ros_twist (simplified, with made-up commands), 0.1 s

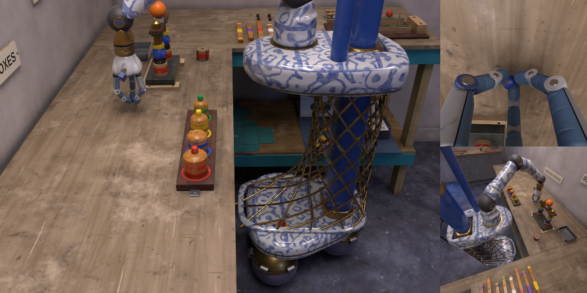R 578 222 884, 0 0 -100, 89 -45 0, 11, tips 0 -16 146, 8 5 144, -13 8 146. Base. Camera 252 1452 1517, 4 -83 -55, -100 -3 -2

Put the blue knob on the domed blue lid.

twist: {linear: {x: -0.002, y: 0.001, z: 0.054}, angular: {x: 0.13, y: -0.15, z: 0.00}}
gripper: {position: 0.000}
thumb: {thumb_x: 0.000, thumb_y: 0.000, thumb_z: 0.000}
index: {index_x: 0.000, index_y: 0.000, index_z: 0.000}
middle: {middle_x: 0.000, middle_y: 0.000, middle_z: 0.000}
cmd_vel: {linear: {x: 0.000, y: 0.000}, angular: {z: 0.00}}
